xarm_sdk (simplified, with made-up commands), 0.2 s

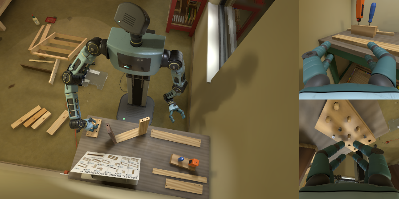R 414 -265 82, -27 26 -93, -70 -72 0, 18, tips 18 -17 131, 19 17 131, -19 16 131, -19 -17 131. L 235 404 47, 87 49 -2, 49 -87 -2, 84, tips 19 50 131, 19 -51 131, -19 -50 131, -19 50 131. Base. Camera 725 114 1441, -41 1 -91, -15 99 8
right.set_servo_cartesian([413.6, -265.4, 81.5, -179.8, 22.0, -44.2])
right.set_gripper_position(134)
right.move_thumb(18.4, -17.2, 131.3)
right.move_index(18.6, 16.7, 131.1)
right.move_middle(-18.6, 16.4, 131.2)
right.move_ring(-18.6, -16.9, 131.4)
left.set_servo_cartesian([235.2, 403.8, 47.5, -134.2, -88.6, -16.1])
left.set_gripper_position(643)
left.move_thumb(18.7, 50.1, 130.6)
left.move_index(18.6, -50.5, 131.4)
left.move_middle(-18.6, -50.4, 131.2)
left.move_ring(-18.6, 49.9, 130.9)
base.move(0.0, 0.0, 0.0)

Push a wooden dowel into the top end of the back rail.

right.set_servo_cartesian([413.8, -264.3, 57.9, -179.9, 21.9, -44.2])
right.set_gripper_position(138)
right.move_thumb(18.4, -16.7, 131.4)
right.move_index(18.6, 17.0, 131.2)
right.move_middle(-18.6, 16.8, 131.3)
right.move_ring(-18.6, -17.2, 131.5)
left.set_servo_cartesian([235.3, 403.9, 47.5, -134.6, -88.6, -15.7])
left.set_gripper_position(640)
left.move_thumb(18.8, 51.0, 131.2)
left.move_index(18.6, -50.1, 131.4)
left.move_middle(-18.6, -50.1, 131.2)
